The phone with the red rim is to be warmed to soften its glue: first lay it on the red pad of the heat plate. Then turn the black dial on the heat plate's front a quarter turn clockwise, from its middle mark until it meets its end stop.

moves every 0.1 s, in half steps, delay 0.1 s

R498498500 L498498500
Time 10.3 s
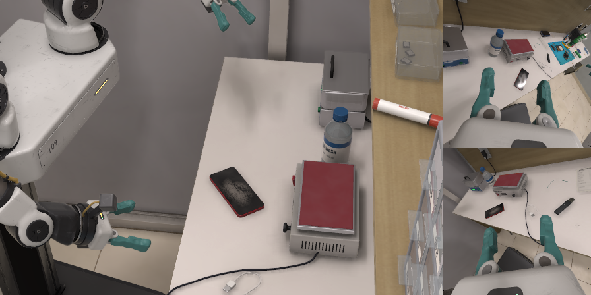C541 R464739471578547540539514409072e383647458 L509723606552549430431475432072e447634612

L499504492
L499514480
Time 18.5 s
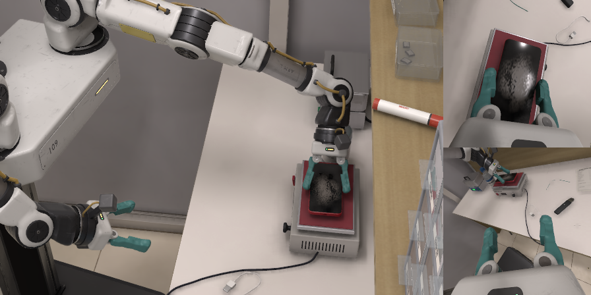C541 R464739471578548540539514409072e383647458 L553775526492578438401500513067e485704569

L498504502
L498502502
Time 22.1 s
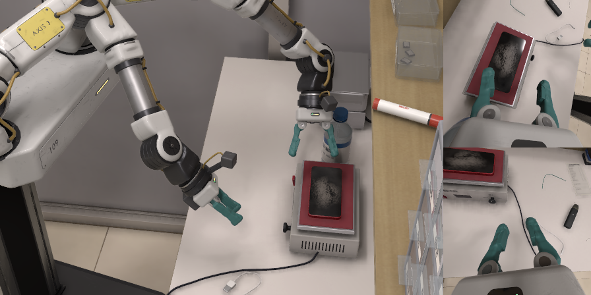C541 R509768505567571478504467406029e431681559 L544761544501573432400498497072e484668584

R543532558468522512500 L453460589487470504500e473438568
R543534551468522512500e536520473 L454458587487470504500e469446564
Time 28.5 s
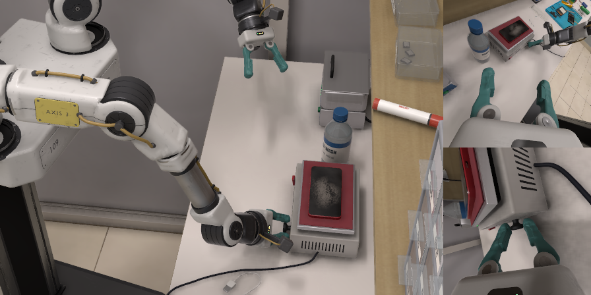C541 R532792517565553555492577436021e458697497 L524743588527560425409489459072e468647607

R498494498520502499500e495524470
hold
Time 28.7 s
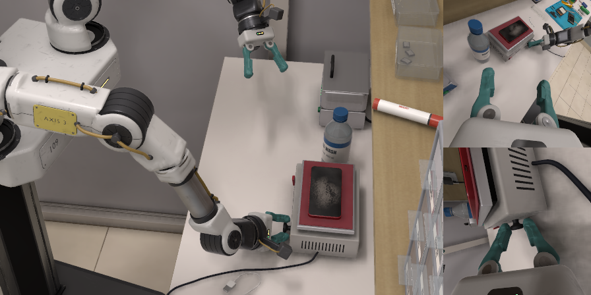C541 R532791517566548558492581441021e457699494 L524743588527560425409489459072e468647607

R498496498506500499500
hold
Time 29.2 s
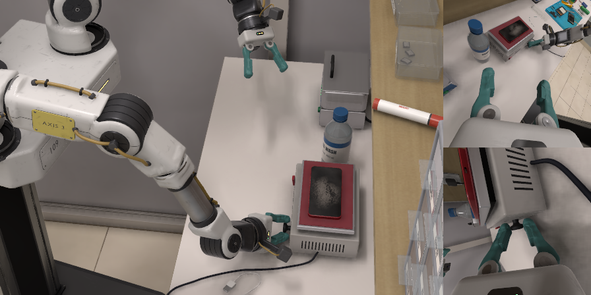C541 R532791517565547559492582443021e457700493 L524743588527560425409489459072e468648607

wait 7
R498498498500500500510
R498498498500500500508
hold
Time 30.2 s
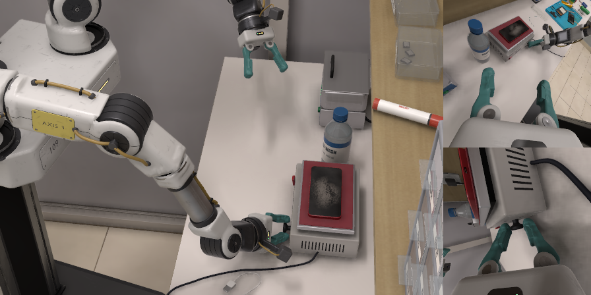C541 R532791517565547559492582443021e457700493 L524743588527560425409489459072e468648607

hold
R496496499
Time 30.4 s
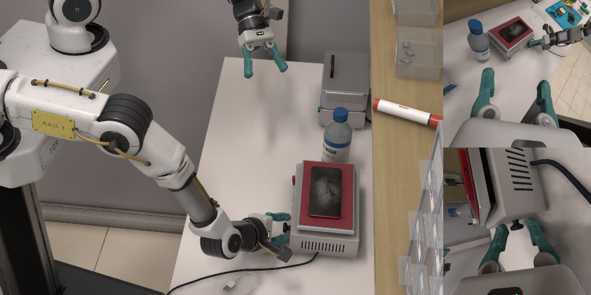C541 R532791517565547559492582443031e457700493 L524743588527560425409489459072e468648607

R488488492
R481480483502500498500e495480470
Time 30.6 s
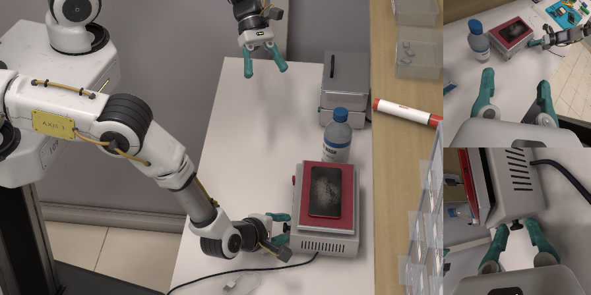C541 R532791517565547559492582443029e457699493 L524743588527560425409489459072e468648607

R469470473e489466451
R461462464502500500500e483456440 Le502502500
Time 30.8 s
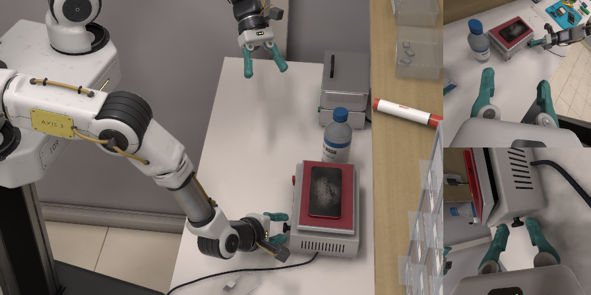C541 R530789515566547559493582443029e456695488 L524743588527560425409489459072e468648607

R454456459e477450437
R455458461e471456436
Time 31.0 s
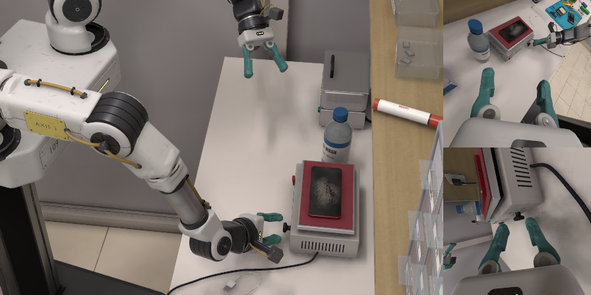C541 R525785511566547559492582443029e453690481 L524743588526560425409489459072e468648607

R462464468e472468446
R474476478e477480459
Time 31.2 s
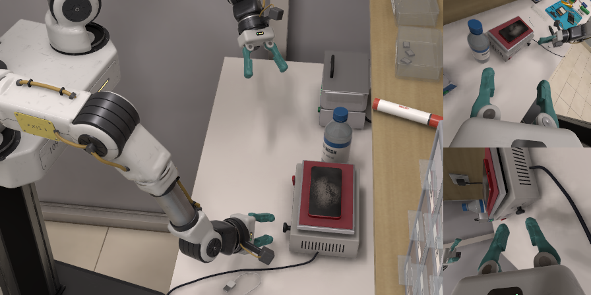C541 R521781507566547559492582443029e450686476 L524743588527560425409489459072e468648607

R486486490
hold
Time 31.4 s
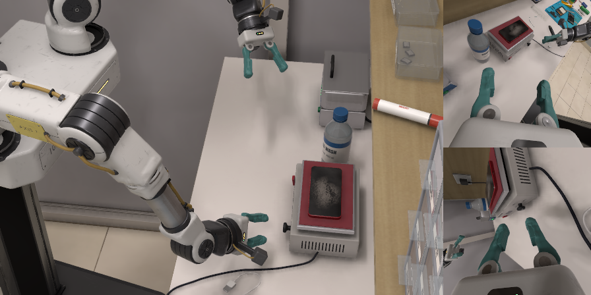C541 R519779505566547559492582444029e449684473 L524743588527560425409489459072e468648607

hold
hold
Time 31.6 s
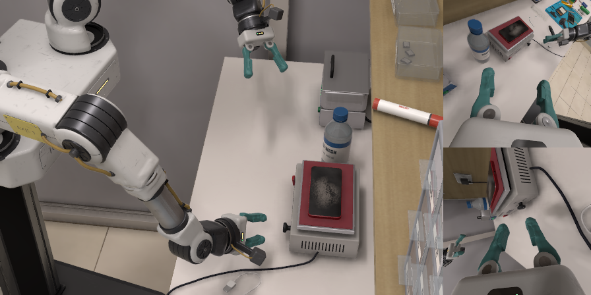C541 R519779505566547559492582444029e449684473 L524743588527560425409489459072e468648607

hold
hold
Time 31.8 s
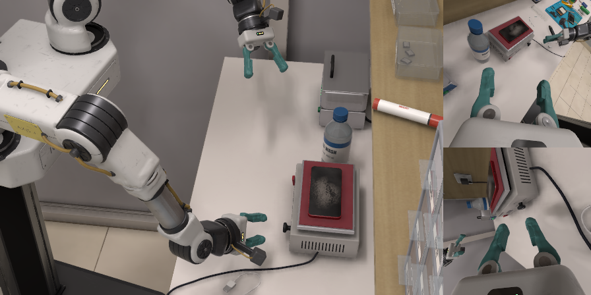C541 R519779505566547559493582444029e449684473 L524743588527560425409489459072e468648607

hold
hold
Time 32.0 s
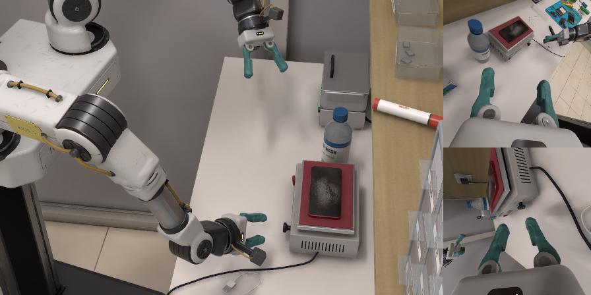C541 R519779505566547559493582444029e449685473 L524743588527560425409489459072e468648607

hold
hold
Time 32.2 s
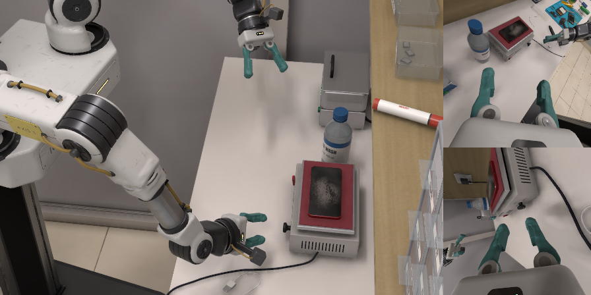C541 R519779505566547559493582444029e449685473 L524743588527560425409489459072e468648607

done
